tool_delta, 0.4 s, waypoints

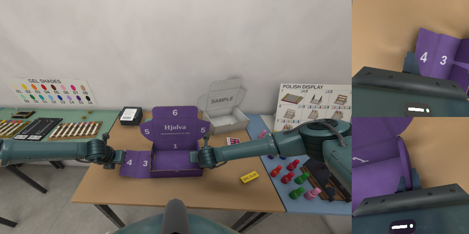R 113 592 399, -2 83 55, 100 -1 4, 9. L -263 581 363, 5 93 37, 100 -7 3, 0. Base. Head 0 40. Camera 1434, 0 64 77, 100 0 0

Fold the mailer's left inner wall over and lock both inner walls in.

R491500518501501500515 L530534449470498484501 B500500500
